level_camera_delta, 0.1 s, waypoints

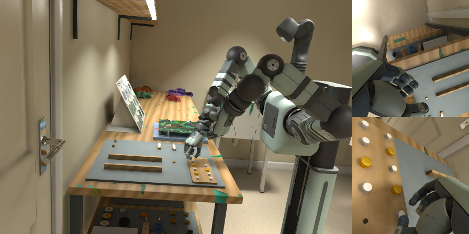R 114 467 1175, 0 100 0, -69 0 -72, 11, tips 14 23 91, 14 57 91, 6 36 62, -8 34 55. L 101 233 872, -61 24 76, -15 -97 19, 25, tips 12 -21 105, 18 -58 106, 4 -58 106, -10 -58 102. Base. Camera 500, 2 24 97, 100 -9 0

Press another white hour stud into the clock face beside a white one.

R500500501500500500501t500499500i500500500m500501499r500500500 L500500501500500500501t500500500i500500500m500500500r499500500 B500499500
